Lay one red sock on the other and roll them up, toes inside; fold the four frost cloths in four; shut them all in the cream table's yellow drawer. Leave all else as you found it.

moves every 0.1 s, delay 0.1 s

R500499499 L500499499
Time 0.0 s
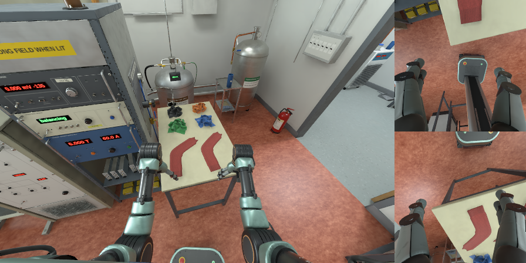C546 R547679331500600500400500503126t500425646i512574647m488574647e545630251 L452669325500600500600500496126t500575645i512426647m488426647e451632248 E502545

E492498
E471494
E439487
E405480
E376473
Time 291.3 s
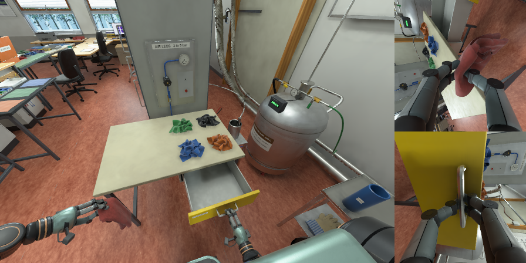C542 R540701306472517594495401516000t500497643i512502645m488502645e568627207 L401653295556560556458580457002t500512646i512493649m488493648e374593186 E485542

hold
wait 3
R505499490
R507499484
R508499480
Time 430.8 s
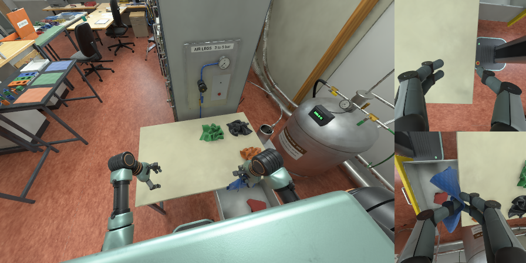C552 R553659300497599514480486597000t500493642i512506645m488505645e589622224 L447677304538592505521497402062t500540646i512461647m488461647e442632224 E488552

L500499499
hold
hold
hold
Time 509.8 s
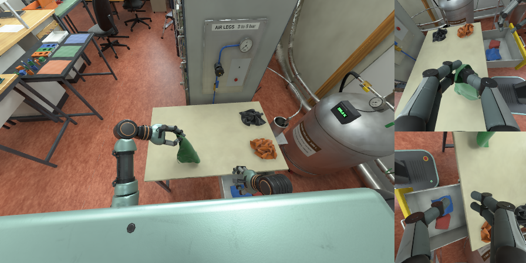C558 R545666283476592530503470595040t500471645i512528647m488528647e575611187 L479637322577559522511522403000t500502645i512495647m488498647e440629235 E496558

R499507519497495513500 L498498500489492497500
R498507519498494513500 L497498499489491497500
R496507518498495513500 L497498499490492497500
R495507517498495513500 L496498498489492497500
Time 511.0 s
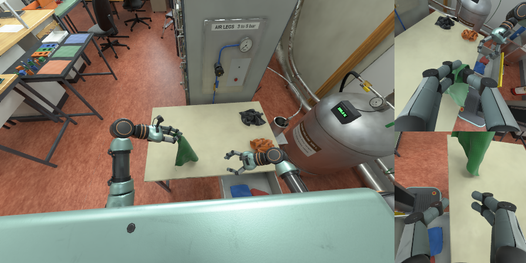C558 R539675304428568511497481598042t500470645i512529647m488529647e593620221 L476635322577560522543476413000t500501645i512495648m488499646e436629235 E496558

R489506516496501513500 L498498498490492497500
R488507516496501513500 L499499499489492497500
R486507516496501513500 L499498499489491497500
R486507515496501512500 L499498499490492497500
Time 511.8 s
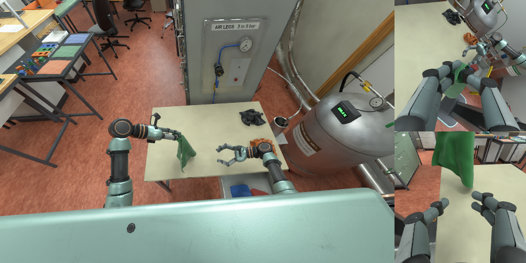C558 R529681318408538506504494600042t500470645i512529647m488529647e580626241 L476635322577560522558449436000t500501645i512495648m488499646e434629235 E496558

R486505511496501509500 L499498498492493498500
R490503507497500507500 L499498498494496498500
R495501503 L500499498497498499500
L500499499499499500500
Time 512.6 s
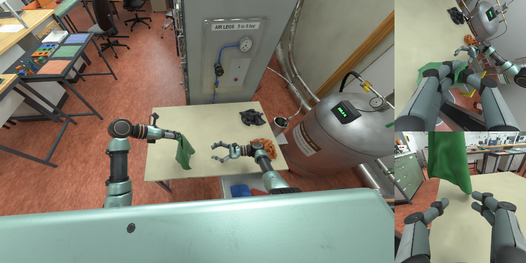C558 R523683323403524505506500600042t500470645i512529647m488529647e573626253 L475634322577560522561439450000t500501645i512495648m488499646e434629235 E496558

hold
R500499498 L499499498
hold
hold
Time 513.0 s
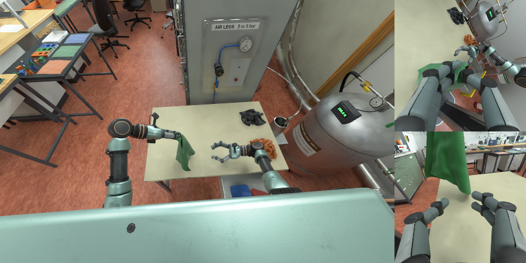C558 R523683323403524505506500600042t500470645i512529647m488529647e573626252 L475634322577560522561439450000t500501645i512495648m488499646e434629235 E496558

hold
hold
hold
hold
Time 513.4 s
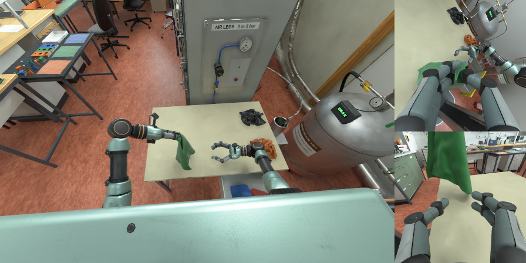C558 R523683323403524505506500600042t500470645i512529647m488529647e573626252 L475634322577560522561439450000t500501645i512495648m488499646e434629235 E496558

hold
hold
hold
hold
hold
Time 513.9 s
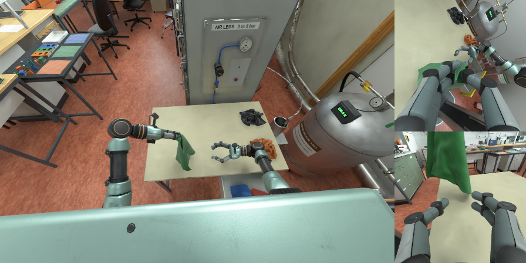C558 R523683323403524505506500600042t500470645i512529647m488529647e573626252 L475634322577560522561439450000t500501645i512495648m488499646e434629235 E496558

hold
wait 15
R497497494t500505500i500494500m500495500
R493496488500500501500
R490496483500499502500t500505500m500495500
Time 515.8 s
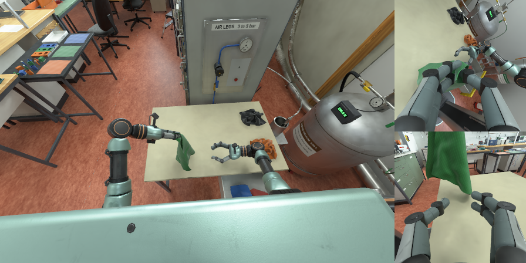C558 R522682321403524505506500600038t500472645i512527647m488527647e573626251 L475634322577560522561439450000t500501645i512495648m488499646e434629235 E496558

R488495480501498502500t500503499i500497499m500497499
R486495480501498502500t500508498i500494498m500493498
R486496480500498502500t500501500i500499500m500499500
R485496481t500499501
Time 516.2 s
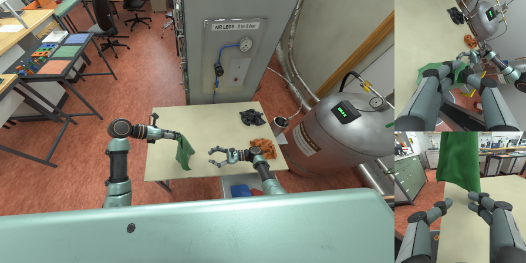C558 R517681314402522503503500600025t500479644i512521646m488521646e572628244 L475634322577560522561439450000t500501645i512495648m488499646e434629235 E496558

R485496482500498502500i500502501
R484497482500498502500
R484497483500498502500
R483498484500498502500
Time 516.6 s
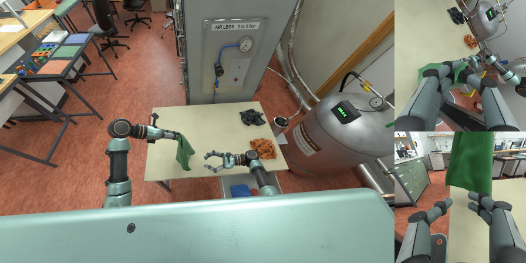C558 R511680307402519501501500600029t500476645i512522647m488522647e569629238 L475634322577560522561439450000t500501645i512495648m488499646e434629235 E496558

R483499484
R482499484500499501500
R482499484
R481499485
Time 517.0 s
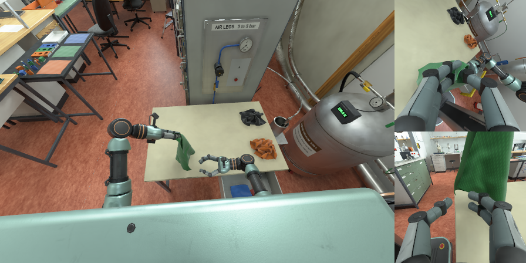C558 R504679300402518499499500600029t500476645i512522647m488523647e565629233 L475634322577560522561439450000t500501645i512495648m488499646e434629235 E496558

R481499487
R479499490
R479499493
R482500496
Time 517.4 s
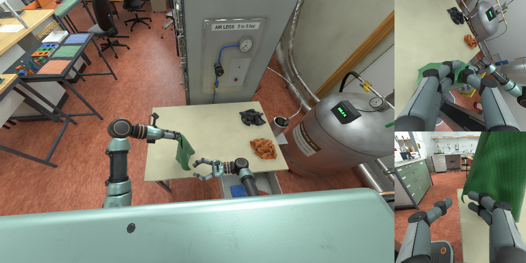C558 R495679296402517499499500600029t500476645i512522647m488523647e559629228 L475634322577560522561439450000t500501645i512495648m488499646e434629235 E496558

R487500497
R494499498
hold
R500499499
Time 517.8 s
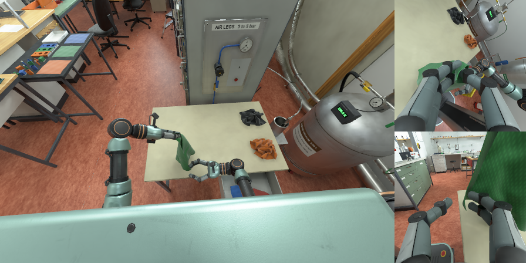C558 R491679295402518499499500600029t500476645i512522647m488523647e555629227 L475634322577560522561439450000t500501645i512495648m488499646e434629235 E496558

hold
hold
R498499499
R495499498
R493499497
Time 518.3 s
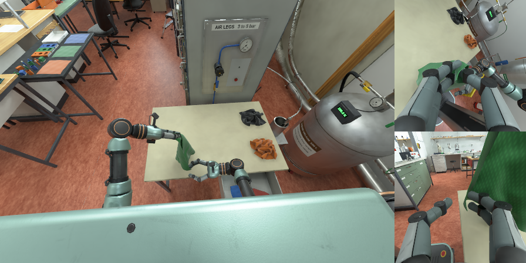C558 R490679295402518499499500600029t500476645i512522647m488523647e554629227 L475634322577560522561439450000t500501645i512495648m488499646e434629235 E496558

R494500497
hold
hold
R500499499
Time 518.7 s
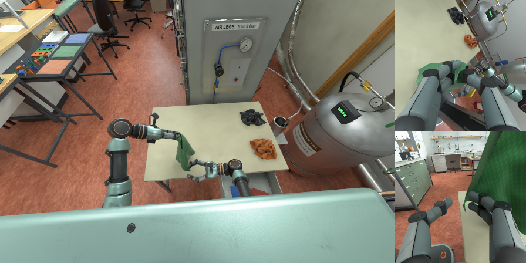C558 R488680294402518499499500600029t500476645i512522647m488523647e553629227 L475634322577560522561439450000t500501645i512495648m488499646e434629235 E496558

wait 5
R499499499t500502500i500498500m500499500
R498499499t500505500i500495500m500495500
R498499499
R498500499t500505500i500495500m500495500
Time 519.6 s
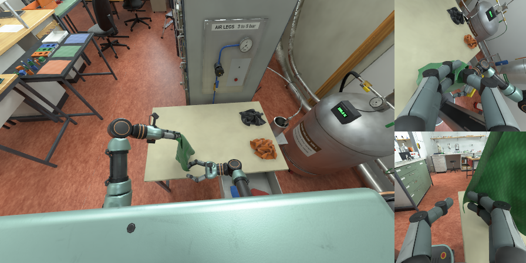C558 R488679294402517499499500600023t500479645i512520647m488520647e552629226 L475634322577560522561439450000t500501645i512495648m488499646e434629235 E496558

Rt500505500i500495500m500495500
R499499500t500505500i500495500m500495500
R500499501t500505500i500495500m500495500
Rt500505500i500495500m500495500
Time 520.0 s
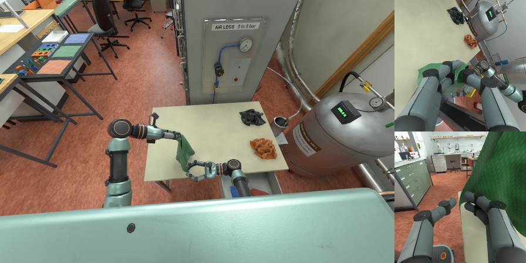C558 R487679294402518499499500600012t500485645i512514647m488514647e552629227 L475634322577560522561439450000t500501645i512495648m488499646e434629235 E496558

R501499501t500505500i500495500m500495500
Rt500505500i500495500m500495500
R500499501t500505500i500495500m500495500
Rt500505500i500495500m500495500
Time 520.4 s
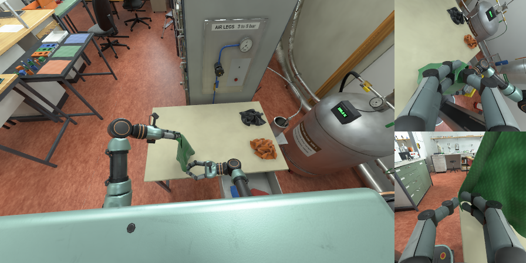C558 R487679295402518499499500600000t500491645i512509647m488509647e552629227 L475634322577560522561439450000t500501645i512495648m488499646e434629235 E496558

Rt500505500i500494500m500495500
Rt500505500i500494500m500494500
Rt500506499i500494499m500494499
Rt500511495i500490496m500491496
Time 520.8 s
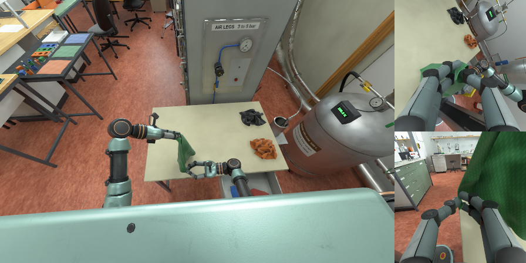C558 R487679295402518499499500600000t500493647i512506648m488506648e552629227 L475634322577560522561439450000t500501645i512495648m488499646e434629235 E496558

Rt500521488i500482491m500483491
Rt500527483i500477487m500478488
hold
Rt500524485
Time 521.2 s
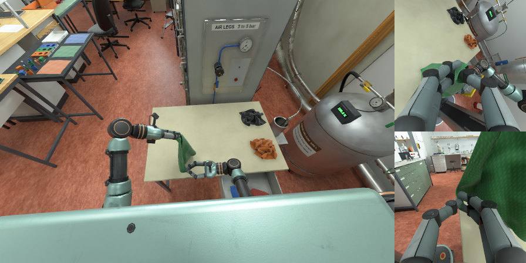C558 R487679295402517499499500600000t500497645i512503647m488503647e552629227 L475634322577560522561439450000t500501645i512495648m488499646e434629235 E496558

R501500499
hold
hold
hold
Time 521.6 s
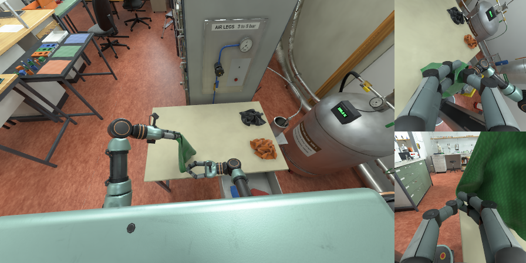C558 R487679295402517499499500600000t500498645i512503647m488503647e552629228 L475634322577560522561439450000t500501645i512495648m488499646e434629235 E496558

hold
R503497499501500498500 L499500497497497500500
R506495498502500496500 L498501494494495499500
R509493498502500494500 L497502491491492499500
R510491497502499493500 L496502490489490499500
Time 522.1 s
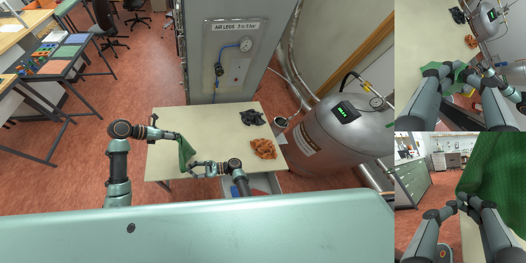C558 R488679295402520499499499600000t500498645i512503647m488503647e552629226 L475635321577560522563437454000t500501645i512495648m488499646e434629234 E496558

R511490497502499493500i500480489 L496503489488489499500
R511490498502500493500 L496504489489490499500
R511490498502500493500 L497505489488489499500
R511490498503500492500 L497504489488489499500
